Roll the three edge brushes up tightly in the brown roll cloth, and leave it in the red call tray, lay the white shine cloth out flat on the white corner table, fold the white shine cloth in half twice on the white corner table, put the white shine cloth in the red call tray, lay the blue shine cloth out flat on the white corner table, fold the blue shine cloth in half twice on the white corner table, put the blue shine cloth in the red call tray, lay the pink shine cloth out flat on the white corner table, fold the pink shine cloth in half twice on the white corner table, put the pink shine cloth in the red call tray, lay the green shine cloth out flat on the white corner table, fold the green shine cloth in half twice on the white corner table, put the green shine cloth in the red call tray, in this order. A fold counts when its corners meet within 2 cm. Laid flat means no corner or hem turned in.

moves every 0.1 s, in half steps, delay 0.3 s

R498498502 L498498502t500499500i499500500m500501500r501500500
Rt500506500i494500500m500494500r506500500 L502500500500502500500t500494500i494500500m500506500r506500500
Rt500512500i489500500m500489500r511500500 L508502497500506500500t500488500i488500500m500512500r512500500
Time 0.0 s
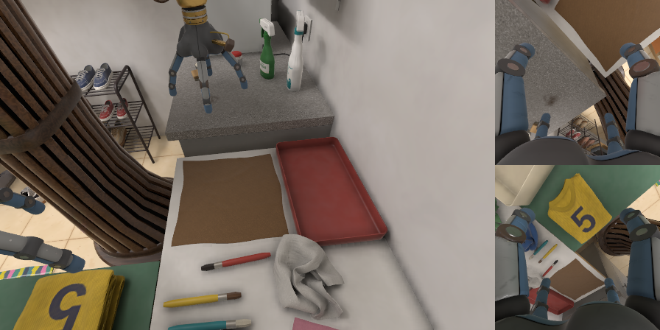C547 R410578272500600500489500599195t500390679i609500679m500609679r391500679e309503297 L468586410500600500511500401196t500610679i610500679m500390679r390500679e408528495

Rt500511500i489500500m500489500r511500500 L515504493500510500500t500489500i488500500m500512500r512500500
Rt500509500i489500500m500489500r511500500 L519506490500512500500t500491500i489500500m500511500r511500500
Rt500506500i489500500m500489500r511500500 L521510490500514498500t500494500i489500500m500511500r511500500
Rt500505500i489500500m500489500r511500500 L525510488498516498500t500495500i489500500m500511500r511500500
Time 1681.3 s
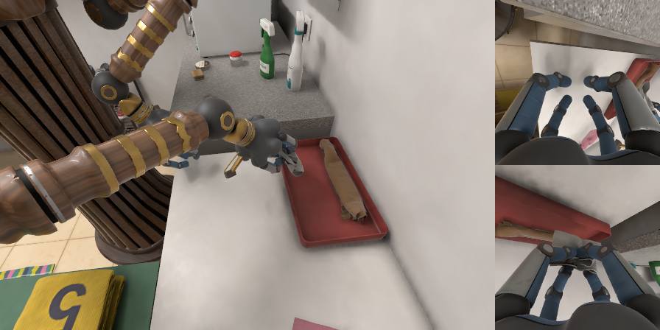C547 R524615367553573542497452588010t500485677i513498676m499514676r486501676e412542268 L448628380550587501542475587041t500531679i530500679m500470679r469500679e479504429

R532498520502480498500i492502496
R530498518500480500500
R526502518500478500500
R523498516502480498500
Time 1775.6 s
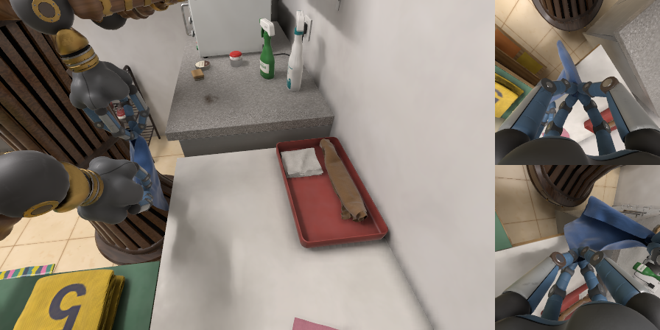C547 R432609328498584554564460565000t500493681i511500683m498512682r488503680e342578250 L423591364511599503486498599006t500514674i512499674m499488674r490503673e487522437

R492514499488500503500 L496532506496526500500e507522511
R492512499488500503500 L496530506496524500500
R494510496488498501500 L496526504496522500500
R496508498488498501500 L498526504496520502500
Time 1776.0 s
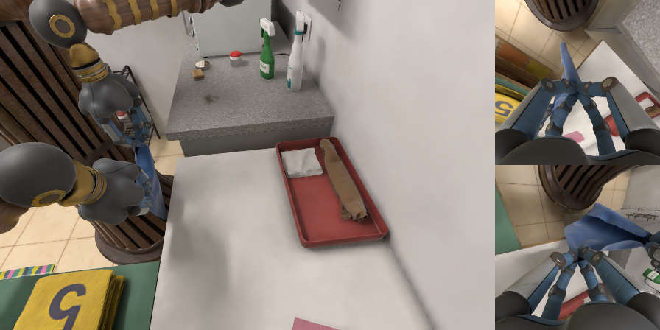C547 R430613327495589546565468569000t500493681i511501683m498512682r488503680e344575249 L422598364510600499505501600006t500514674i512499674m499489674r490503673e488528439

R494508500490498503500 L500524506498520502500
R494506500490500503500 L498522506498520500500
R494506500490500503500 L496522504496518500500
R494506500490498503500 L498522504496518500500
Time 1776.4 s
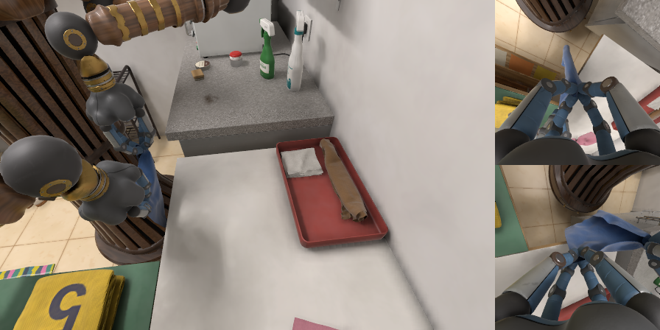C547 R429616326494592538565474572000t500493681i511501683m498512682r488503680e346573248 L422605364508600495522503598006t500514674i512499674m499489674r490503673e490533442

R496506500490498503500 L500522506496520500500
R496506500490500503500 L498520504496520502500
R494506500490500501500 L498520504498518502500e503516512
R494506500490498501500 L498520504498518500500e505510514
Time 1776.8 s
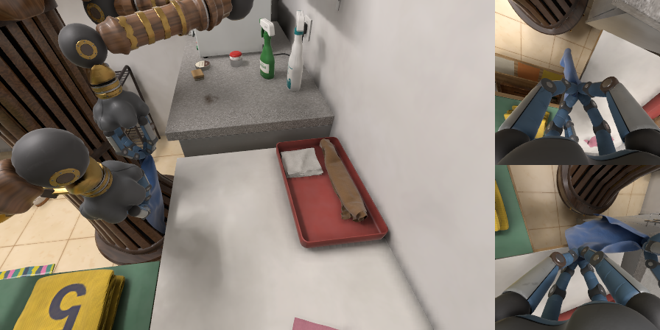C547 R428618325492595532565481574000t500493681i511501683m498512682r488503680e348570248 L422610365507599492536505593005t500514674i512499674m499489674r490503673e491537445

R494504500490498503500 L498520504496518500500
R496504500490500503500 L498518504496518500500
R496504502492500503500 L500516506498516500500
R496504502494500502500 L500514504498514500500
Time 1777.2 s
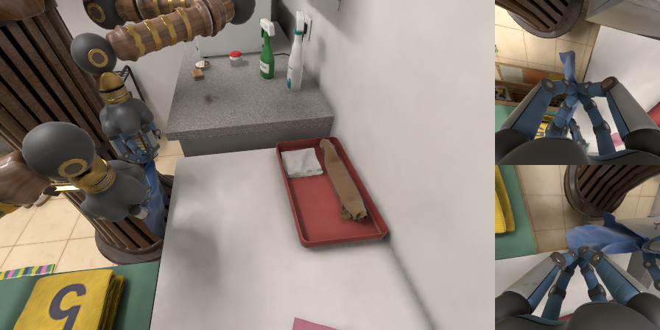C547 R427619324490596525564487575000t500493681i511501683m498512682r488503680e351567247 L422615365505599489549507587005t500514674i512499674m499489674r490503673e492540447

R496502500494498500500 L498514502498512500500
R496502500494498500500 L498512502498510500500
R498502502494500500500 L498508504498508500500
R498500504 L498504504498506500500
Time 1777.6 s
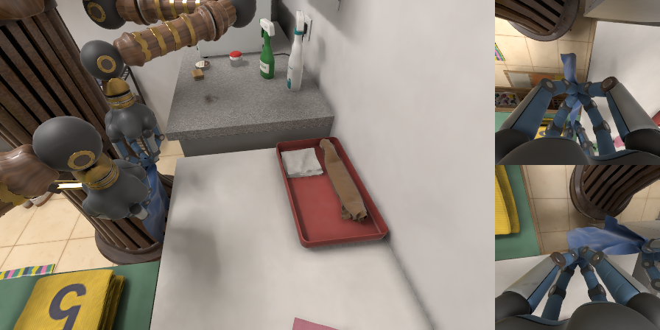C547 R426621324488597519564492576000t500493681i511501683m498512682r488503680e353565247 L422619365503599487559509580006t500514674i512499674m499489674r490503673e492543449

L498502502
L498500502
hold
hold
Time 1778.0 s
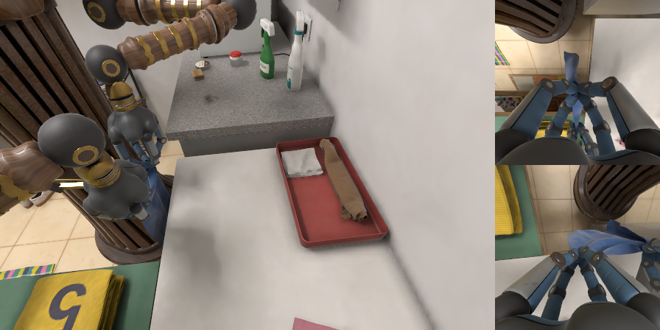C547 R426621324488598516564495576000t500493681i511501683m498512682r488503680e355565247 L422621366502599486563510577006t500514674i512499674m499489674r490503673e492544450

hold
hold
hold
hold
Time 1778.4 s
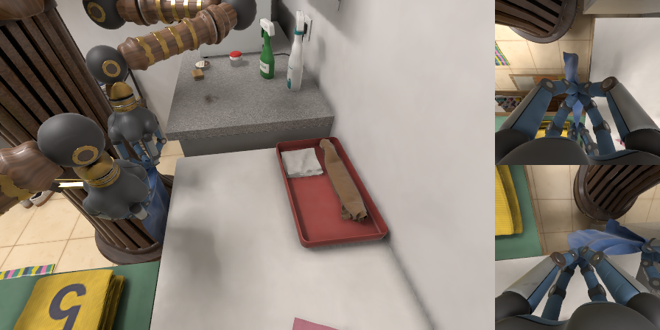C547 R426621324488598516564495577000t500493681i511501683m498512682r488503680e354565247 L422621365502599486563510577006t500514674i512499674m499489674r490503673e492544450

hold
hold
hold
hold
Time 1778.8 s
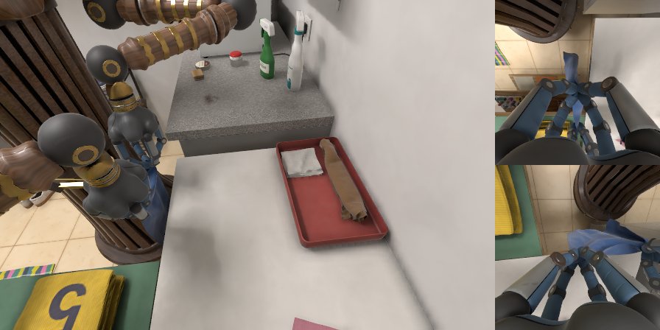C547 R426621324488598516564495577000t500493681i511501683m498512682r488503680e354565247 L422621366502599486563510577006t500514674i512499674m499489674r490503673e492544450

hold
hold
hold
hold
hold
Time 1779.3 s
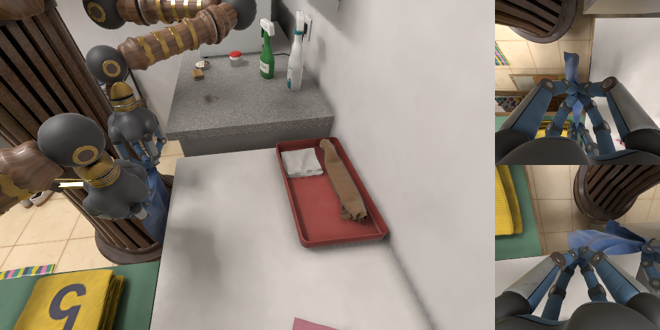C547 R426621324488598516564495577000t500493681i511501683m498512682r488503680e354565247 L422621366502599486563510577006t500514674i512499674m499489674r490503673e492544450

hold
hold
R500504502498500502500 L502506502504502504500
R502508502 L504512504509502507500
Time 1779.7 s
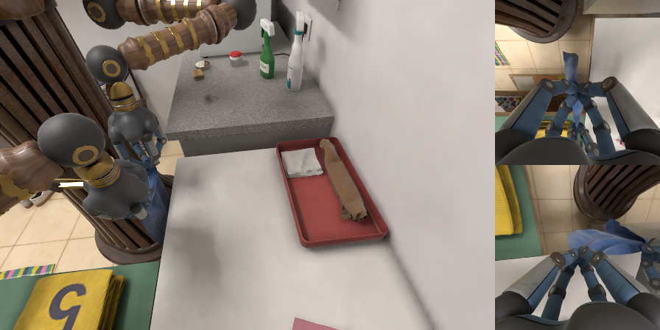C547 R426621324488598516564495577000t500493681i511501683m498512682r488503680e354565247 L422621366502599486563510577006t500514674i512499674m499489674r490503673e492544450

R506512500e510498501 L506518504513500509500
R506516500498500502500 L506522504517500511500
R506516502 L506526502517502513500
R508516501498500502500 L508526503517502513500e497518492
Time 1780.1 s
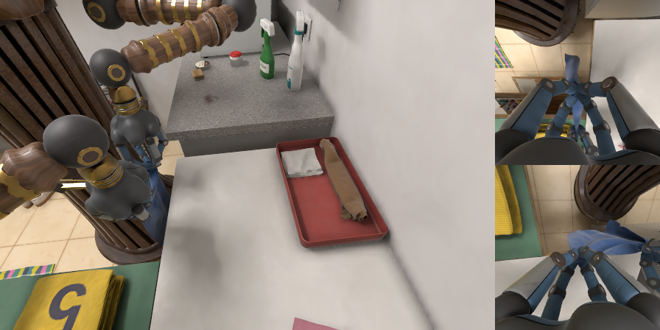C547 R427623323487598516564496577000t500493681i511501683m498512682r488503680e356564247 L423623366497600492563508577006t500514674i512499674m499489674r490503673e492546450

R508518503498498502500 L508524503515502511500e497516492
R508518503498498504500 L510520503511500509500e498514496
R512516503496500506500 L512520505507500509500
R516514505497500508500 L516518505505500510500
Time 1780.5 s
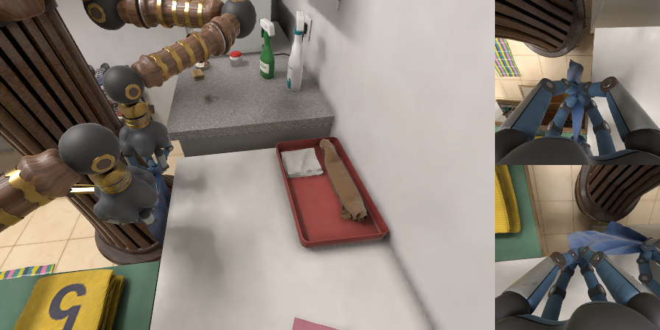C547 R429627323485598515564498577000t500493681i511501683m498512682r488503680e359566248 L425629366488599505564504577006t500514674i512499674m499489674r490503673e492550449

R520514504497500510500 L520518504501500512500
R520516504499500512500 L522516504499500512500
R520514504499500512500 L522514504497500512500
R522512504499500512500i463499474 L520512504495500512500
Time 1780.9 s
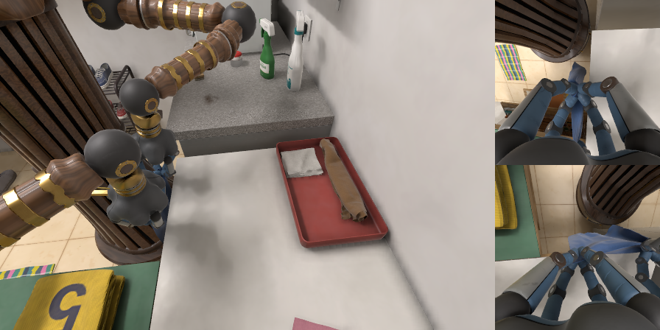C547 R432631323479597513564504577000t500493681i511501683m498512682r488503680e367566249 L428634367480598509563506577006t500514674i512499674m499489674r490503673e492555452

R516510505499500510500 L516510505497500510500
R510506503499500508500 L512508505498500506500
R504502502
hold
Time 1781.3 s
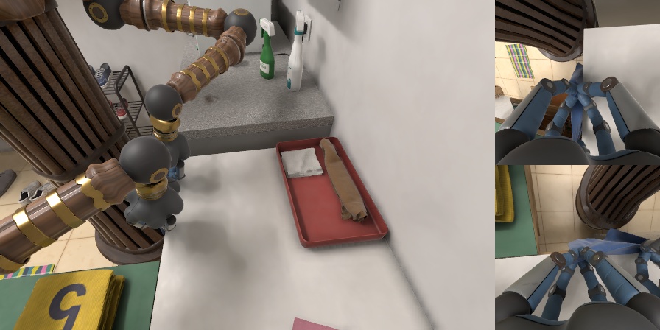C547 R437634324469594513563510577000t500493681i511501683m498512682r488503680e376567252 L433637367471595506563514577006t500514674i512499674m499489674r490503673e492561459

hold
hold
hold
hold
